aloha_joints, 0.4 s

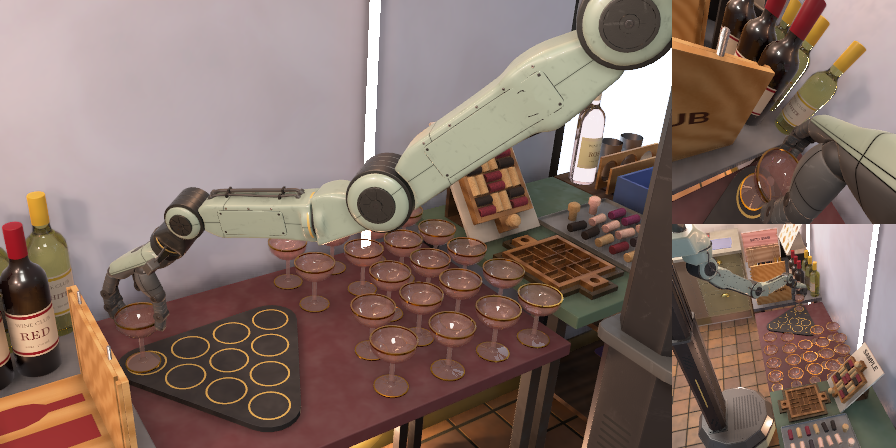R joints -42 41 41 -8 -45 13, 634 505 861, 0 0 -100, 84 55 0, 79, tips 20 7 148, 31 105 150, 8 106 150, -14 52 67. Torso joints 748. Base. Camera -546 779 1638, 77 -45 -45, -50 -87 2
[-0.738, 0.707, 0.714, -0.132, -0.781, 0.221, 0.69, 0.020, 0.007, 0.148, 0.031, 0.105, 0.150, 0.008, 0.106, 0.150, -0.014, 0.052, 0.067, 0.748, 0.000, 0.000, 0.000]

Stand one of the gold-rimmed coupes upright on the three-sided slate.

[-0.737, 0.704, 0.719, -0.131, -0.784, 0.220, 0.76, 0.020, 0.003, 0.148, 0.031, 0.109, 0.150, 0.008, 0.110, 0.150, -0.014, 0.051, 0.067, 0.748, 0.000, 0.000, 0.000]
